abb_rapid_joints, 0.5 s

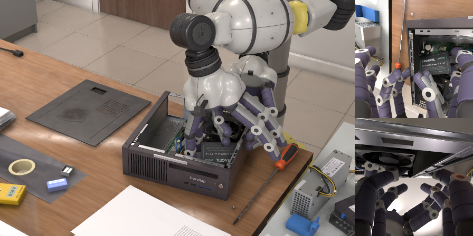R joints 85 -14 -107 66 27 -53 -5, 883 355 106, 79 35 -50, -43 90 -5, 39, tips 29 -32 235, 29 32 235, -29 32 234, -29 -32 234. L joints 80 10 -69 37 -128 109 -54, 920 368 90, -13 35 -93, 23 -90 -38, 202, tips 29 114 236, 29 -115 234, -29 -116 234, -29 116 234. Torso joints 593. Camera 1924 924 930, -67 -50 -55, -61 79 2
T_ROB_R: MoveAbsJ [84.7,-13.7,-106.9,66.2,27.0,-53.5,-4.7], vmax, fine, tool0;
T_ROB_R: g_MoveTo 38.8;
T_ROB_R: Set_thumb [29.1,-32.0,234.6];
T_ROB_R: Set_index [29.5,32.3,234.5];
T_ROB_R: Set_middle [-29.5,31.9,234.4];
T_ROB_R: Set_ring [-29.5,-31.5,234.0];
T_ROB_L: MoveAbsJ [80.0,10.3,-68.8,37.4,-127.8,108.9,-54.1], vmax, fine, tool0;
T_ROB_L: g_MoveTo 201.7;
T_ROB_L: Set_thumb [29.5,114.5,235.8];
T_ROB_L: Set_index [29.5,-115.1,234.5];
T_ROB_L: Set_middle [-29.5,-115.9,234.5];
T_ROB_L: Set_ring [-29.5,116.4,234.4];
Set_torso [592.8];

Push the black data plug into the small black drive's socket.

T_ROB_R: MoveAbsJ [84.7,-13.6,-106.9,66.2,27.0,-53.5,-4.7], vmax, fine, tool0;
T_ROB_R: g_MoveTo 41.1;
T_ROB_R: Set_thumb [30.1,-34.1,235.5];
T_ROB_R: Set_index [29.5,32.0,234.7];
T_ROB_R: Set_middle [-29.5,32.4,234.2];
T_ROB_R: Set_ring [-29.5,-31.9,234.1];
T_ROB_L: MoveAbsJ [80.3,9.8,-69.3,36.1,-128.0,108.8,-55.3], vmax, fine, tool0;
T_ROB_L: g_MoveTo 201.4;
T_ROB_L: Set_thumb [28.6,123.1,232.7];
T_ROB_L: Set_middle [-29.5,-115.3,234.2];
T_ROB_L: Set_ring [-29.5,100.7,239.8];
